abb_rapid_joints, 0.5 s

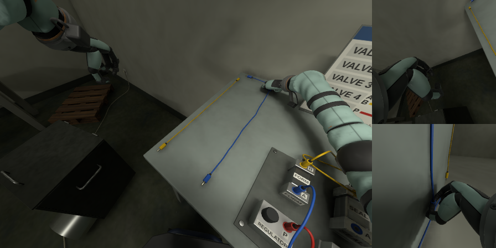R joints 79 41 -27 40 81 -49 -67, 825 -318 2, 64 -34 -69, 47 88 0, 2, tips 14 28 90, 15 49 91, 5 37 57. L joints 107 89 -53 119 124 -112 91, 496 260 220, 0 7 -100, -100 0 0, 12, tips 14 -22 91, 15 -57 92, 6 -37 62. Torso joints 138. Base. Head 9 33. Camera 222 14 382, 65 12 -75, 14 -99 -4
T_ROB_R: MoveAbsJ [78.6,40.9,-27.4,39.9,81.4,-49.1,-67.1], vmax, fine, tool0;
T_ROB_R: g_MoveTo 2.3;
T_ROB_R: Set_thumb [14.5,28.1,90.0];
T_ROB_R: Set_index [15.1,49.4,91.4];
T_ROB_R: Set_middle [5.1,36.5,56.8];
T_ROB_L: MoveAbsJ [106.8,89.3,-52.9,119.4,123.8,-112.1,91.4], vmax, fine, tool0;
T_ROB_L: g_MoveTo 11.9;
T_ROB_L: Set_thumb [14.2,-22.4,90.9];
T_ROB_L: Set_index [14.6,-56.8,91.9];
T_ROB_L: Set_middle [5.6,-36.9,62.1];
Set_torso [138.3];
Set_base [0.0,0.0,0.0];
Set_head [8.5,33.3];

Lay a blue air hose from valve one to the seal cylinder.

T_ROB_R: MoveAbsJ [80.7,44.4,-27.9,48.2,80.2,-56.2,-56.9], vmax, fine, tool0;
T_ROB_R: g_MoveTo 0.1;
T_ROB_R: Set_thumb [14.8,34.0,87.3];
T_ROB_R: Set_index [16.1,43.2,88.6];
T_ROB_R: Set_middle [5.6,36.6,54.0];
T_ROB_L: MoveAbsJ [106.8,89.5,-52.8,119.5,123.9,-112.1,91.5], vmax, fine, tool0;
T_ROB_L: g_MoveTo 12.6;
T_ROB_L: Set_thumb [13.5,-21.5,90.5];
T_ROB_L: Set_index [14.6,-56.9,91.8];
T_ROB_L: Set_middle [5.6,-36.1,61.6];
